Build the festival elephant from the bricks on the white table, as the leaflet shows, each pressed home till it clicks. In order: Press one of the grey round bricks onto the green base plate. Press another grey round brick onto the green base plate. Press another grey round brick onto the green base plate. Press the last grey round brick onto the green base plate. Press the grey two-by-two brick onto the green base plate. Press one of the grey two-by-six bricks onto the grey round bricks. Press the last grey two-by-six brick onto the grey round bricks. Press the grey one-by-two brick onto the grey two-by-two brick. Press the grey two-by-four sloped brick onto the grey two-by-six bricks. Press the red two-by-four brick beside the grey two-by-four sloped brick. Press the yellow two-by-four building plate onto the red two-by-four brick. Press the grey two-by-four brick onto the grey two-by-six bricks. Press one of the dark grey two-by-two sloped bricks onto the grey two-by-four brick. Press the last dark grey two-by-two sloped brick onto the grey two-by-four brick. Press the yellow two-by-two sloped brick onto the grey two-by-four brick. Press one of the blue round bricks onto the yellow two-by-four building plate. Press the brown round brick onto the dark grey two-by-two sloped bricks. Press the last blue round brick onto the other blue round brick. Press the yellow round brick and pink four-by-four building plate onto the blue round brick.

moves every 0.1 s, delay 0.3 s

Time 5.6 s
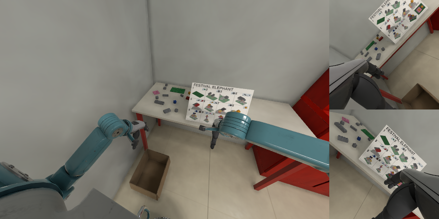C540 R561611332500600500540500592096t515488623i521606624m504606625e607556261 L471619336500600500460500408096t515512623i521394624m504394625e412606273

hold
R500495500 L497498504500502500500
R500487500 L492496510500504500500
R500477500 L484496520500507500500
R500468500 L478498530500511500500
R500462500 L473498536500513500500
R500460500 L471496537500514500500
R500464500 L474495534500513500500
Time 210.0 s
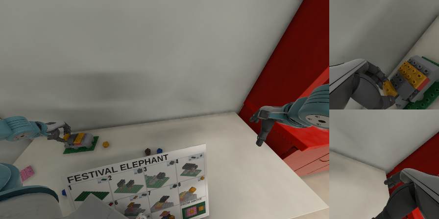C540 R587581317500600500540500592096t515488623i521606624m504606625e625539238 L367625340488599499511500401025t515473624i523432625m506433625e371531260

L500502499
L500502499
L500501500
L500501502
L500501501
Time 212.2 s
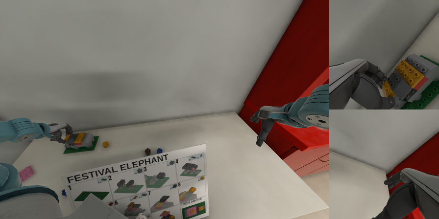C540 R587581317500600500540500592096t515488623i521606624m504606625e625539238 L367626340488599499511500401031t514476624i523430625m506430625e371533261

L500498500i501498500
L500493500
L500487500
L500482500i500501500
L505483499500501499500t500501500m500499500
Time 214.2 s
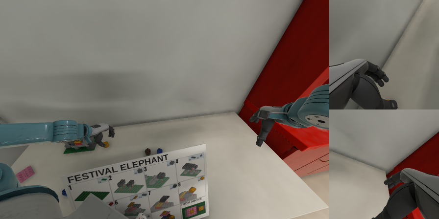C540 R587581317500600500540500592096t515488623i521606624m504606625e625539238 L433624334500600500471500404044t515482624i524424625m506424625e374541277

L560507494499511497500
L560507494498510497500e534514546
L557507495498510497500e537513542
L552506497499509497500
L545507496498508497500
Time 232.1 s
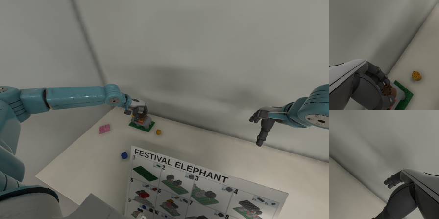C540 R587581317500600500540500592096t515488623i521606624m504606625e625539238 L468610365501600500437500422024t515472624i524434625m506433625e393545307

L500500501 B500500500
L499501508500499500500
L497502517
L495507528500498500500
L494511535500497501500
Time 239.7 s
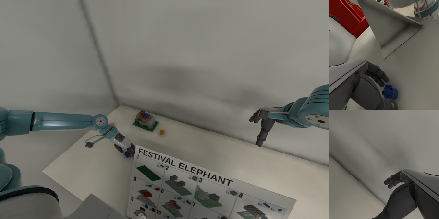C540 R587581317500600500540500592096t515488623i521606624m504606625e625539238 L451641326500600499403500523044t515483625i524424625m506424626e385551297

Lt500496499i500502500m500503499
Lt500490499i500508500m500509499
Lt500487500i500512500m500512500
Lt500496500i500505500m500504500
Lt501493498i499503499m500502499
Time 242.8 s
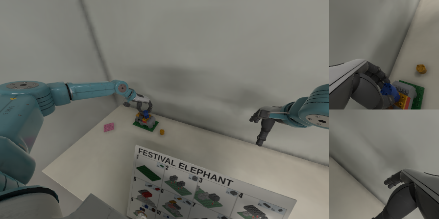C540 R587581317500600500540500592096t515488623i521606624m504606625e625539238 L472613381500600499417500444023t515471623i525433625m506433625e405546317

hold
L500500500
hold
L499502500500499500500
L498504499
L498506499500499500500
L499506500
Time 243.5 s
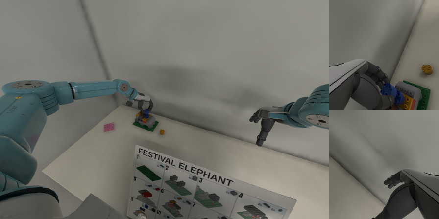C540 R587581317500600500540500592096t515488623i521606624m504606625e625539238 L472613382500600500418500442023t515471623i525433625m506433625e406546318

L500505500
L500504500
L499504501
L498504501
L499503501
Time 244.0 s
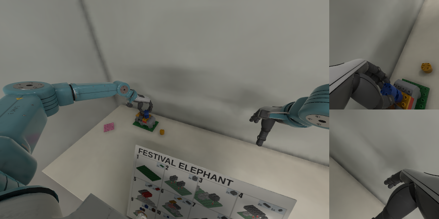C540 R587581317500600500540500592096t515488623i521606624m504606625e625539238 L471616382500600500419500441023t515471623i525433625m506433625e406547318

hold
L500502500
L500503500
L500505500
L500507500e503499502
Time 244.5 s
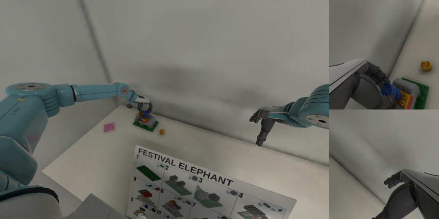C540 R587581317500600500540500592096t515488623i521606624m504606625e625539238 L471617382500600500419500441023t515471624i525433625m506433625e406548318

L499509500
L499511500
L499510500499500501500t504472490i497514496
L499508499
Lt504470489i497515496m500514495
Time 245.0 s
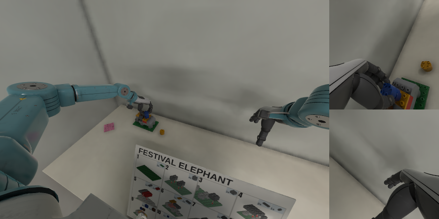C540 R587581317500600500540500592096t515488623i521606624m504606625e625539238 L471619383501600501419501441023t515472623i525433625m506434624e407548319

hold
L499508500t503477492i499511497m500511496
L499506500t501492498i500504499m499504499
L499503500t500501500i500499500m499500500
L499502500t500501500i499498500m500499500
L499500500t500501500i499498500m500498500
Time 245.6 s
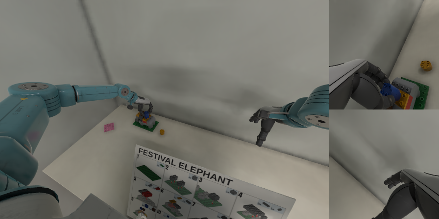C540 R587581317500600500540500592096t515488623i521606624m504606625e625539238 L471619383500600500419500441024t515473624i524433625m506434624e407548319

Lt500501500i500498500m500497500
Lt500507500i500495500m500494500
Li500493500m500493500
Li500496500m500496500
L501499500i500499500
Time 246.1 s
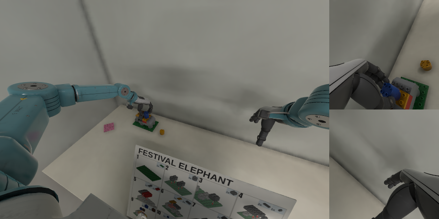C540 R587581317500600500540500592096t515488623i521606624m504606625e625539238 L471619383500600500419500441032t515476624i524429625m506429624e407547318

L501496500m500500501
L500492499t500500501
L499488500
L501485500t500501500i500499500m500499500
L505489496501498500500
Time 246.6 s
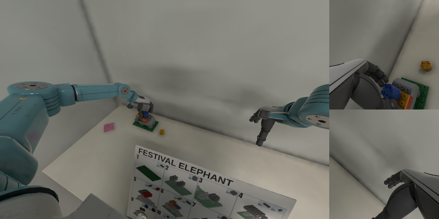C540 R587581317500600500540500592096t515488623i521606624m504606625e625539238 L471617382500600500419500441042t515481624i524425625m506425625e407547318

L510496492500496500500
L518507486500493500500
L526517481500491500500
L532524477500489500500
L535527474500488500500
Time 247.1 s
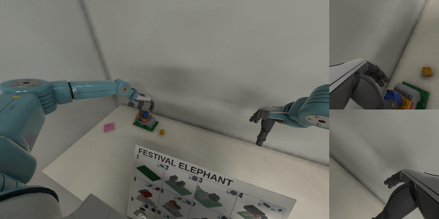C540 R587581317500600500540500592096t515488623i521606624m504606625e625539238 L476614379499600500423500436043t515482624i524424625m506424625e406544318

L533525476500488499500
L528522480500490499500e518514507
L522519484500492499500
L516517488500494500500
L510514493500496500500
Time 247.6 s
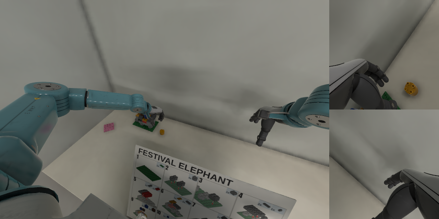C540 R587581317500600500540500592096t515488623i521606624m504606625e625539238 L494628366500600500438500422043t515482624i524424625m506424625e415550322

L505511496
L501506499
hold
L500500500
hold
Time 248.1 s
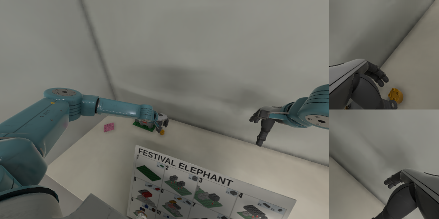C540 R587581317500600500540500592096t515488623i521606624m504606625e625539238 L497633363500600500442500419043t515482624i524424625m506424625e419555323

L500501500
L500506500500499500500
L500511500
L499513501
L499513501
L500510500
L500508499
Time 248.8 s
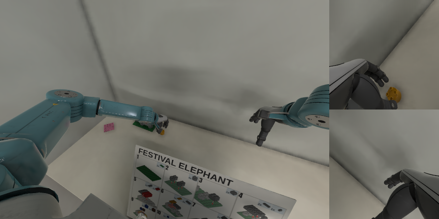C540 R587581317500600500540500592096t515488623i521606624m504606625e625539238 L497637363500600500442500418043t515482624i524424625m506424625e420558323

L500504500
hold
hold
Lt500497500i500502500m500503500
Lt500492500i500508500m500508500
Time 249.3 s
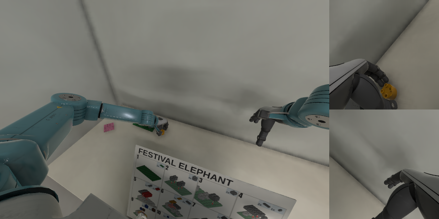C540 R587581317500600500540500592096t515488623i521606624m504606625e625539238 L497641363500600500442500418043t515482624i524424625m506424625e421560322

Lt500489500i500511500m500512500
Lt500493500i500508500m500504500
Lt501493499i500503500m500503499
Lt502481494i499507497m500508496
Lt504469488i498513495m500515493
Lt503470488i498515495
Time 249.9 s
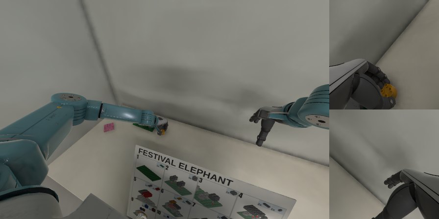C540 R587581317500600500540500592096t515488623i521606624m504606625e625539238 L497641363500600500442500418027t515475624i524433626m506432625e421560322

Lt503470488i498517495m499517493
hold
hold
Lm500516494
hold
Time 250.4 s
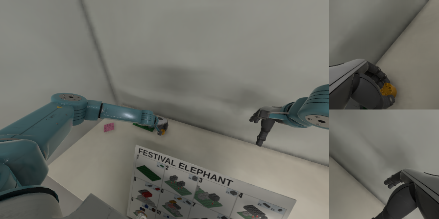C540 R587581317500600500540500592096t515488623i521606624m504606625e625539238 L497641363500600500442500418023t515471623i524433625m506433625e421560322

L500499500t503472489i497515495m500515494
L498492499500499500500t502473490m500514494
L494483499500498500500t502474491i497514496
L484477497500496500500i498514496m500514495e483484497
L473477494500494500500t502475491
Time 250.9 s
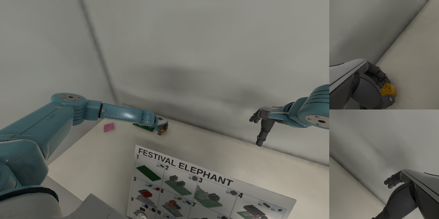C540 R587581317500600500540500592096t515488623i521606624m504606625e625539238 L497639363500600500443500418023t515472624i524433625m506433625e420559322

L459481493500491500500
L447486493499488500500t502475491i498513496m499513495
L441493497499487500500t502476492
L439500503500487501500
L440505509500487501500
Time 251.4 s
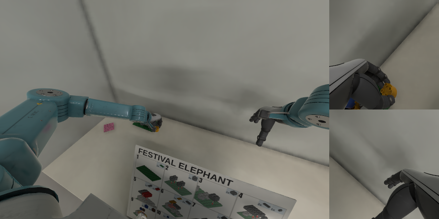C540 R587581317500600500540500592096t515488623i521606624m504606625e625539238 L482629361500600500453501412024t515472624i524433625m507434625e404552316

L441507513500487500500
L441508516500488500500e482492482
L441509518500488501500
L441508518500488501500
L441507515500489500500
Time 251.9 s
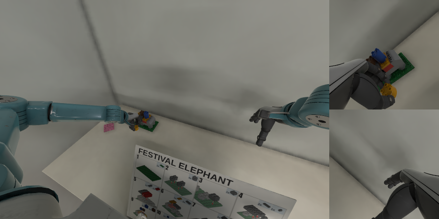C540 R587581317500600500540500592096t515488623i521606624m504606625e625539238 L450630364500600500475500403024t515472624i524433625m506434625e389549303

L445505512500490500500
L451504510500491500500
L459504509500492500500
L467504507500494500500
L477504504500496501500
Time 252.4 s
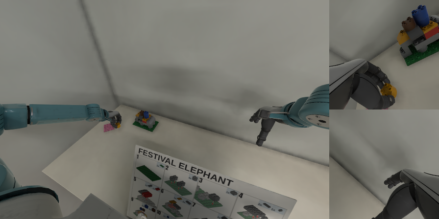C540 R587581317500600500540500592096t515488623i521606624m504606625e625539238 L417634373500600500497500400024t515472624i524433625m506434625e383547296

L486504502501497501500
L494503501
hold
hold
L500502500
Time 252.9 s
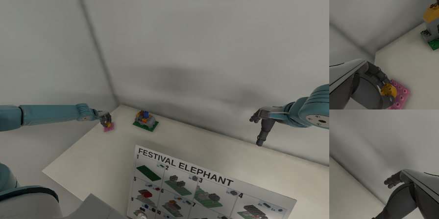C540 R587581317500600500540500592096t515488623i521606624m504606625e625539238 L406636375500600500505500400024t515472624i524433625m506434625e383548295

L501503500499499500500
L501503500
L500502501
L500502500
L500502500
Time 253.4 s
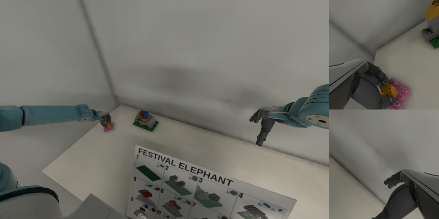C540 R587581317500600500540500592096t515488623i521606624m504606625e625539238 L406637375500600499505500400024t515472624i524433625m506434625e383548295

L501502500500500499500
L502503501
L501502500
L500501498t503475491
L499501498
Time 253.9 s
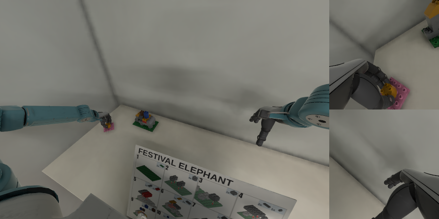C540 R587581317500600500540500592096t515488623i521606624m504606625e625539238 L406638375500600500506500400024t515472624i524434625m506434625e384548296

L498501499
L498501501t503474491i498514496
L499501502
L501501502
L502501501
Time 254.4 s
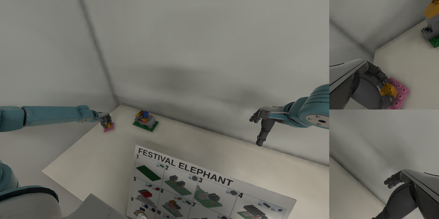C540 R587581317500600500540500592096t515488623i521606624m504606625e625539238 L405638375500600500506500400023t515472624i524434625m506434625e383548296

hold
L501502500
L501504499
L501507499
L501509500
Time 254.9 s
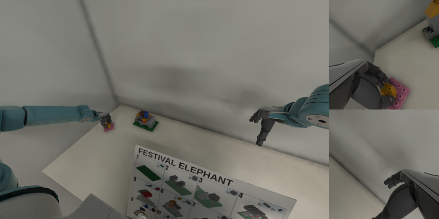C540 R587581317500600500540500592096t515488623i521606624m504606625e625539238 L406638375500600500506500400023t515472624i524434625m506434625e384548296

L500511500
hold
hold
Li498512496
hold
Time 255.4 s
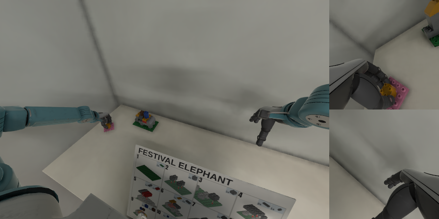C540 R587581317500600500540500592096t515488623i521606624m504606625e624539238 L405640376501600500506500400023t515472624i524434625m506434625e384549297

hold
L501504499t503473490m500513495
L501501499
L501497500t503472490i498513496
L501493500
L500490500
L500490500t503473490
L504487502500501500500
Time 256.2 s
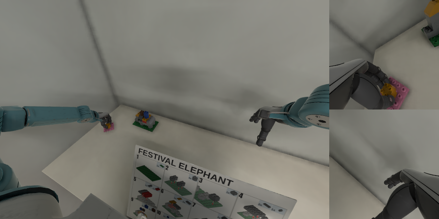C540 R587581317500600500540500592096t515488623i521606624m504606625e625539238 L406638375500600499506499400023t515472624i525434625m506434625e383548296

L510481503500503500500
L519474506500506500500
L529469509500509500500
L540467510500513500500
L548466510500516500500
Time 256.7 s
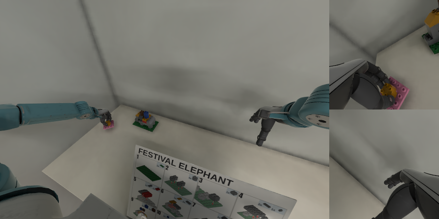C540 R587581317500600500540500592096t515488623i521606624m504606625e625539238 L409630376500600500502500400023t515472624i525434625m506434625e382546294

L553469510500518500500e513493519
L555475508500519500500e516494521
L557481505500521500500t503474491i497512497
L559487502499522500500
L556490502500521499500
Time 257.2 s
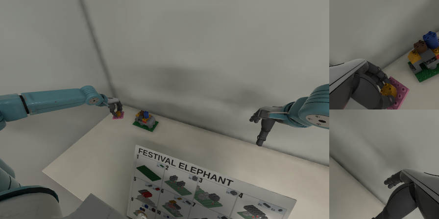C540 R587581317500600500540500592096t515488623i521606624m504606625e625539238 L433613381500600500475500403023t515472624i525434625m506434625e388544302

L551494502500519499500
L542497502500517500500
L534499501500514500500t502475491m500512495
L523503500500509499500
L514504500500505499500
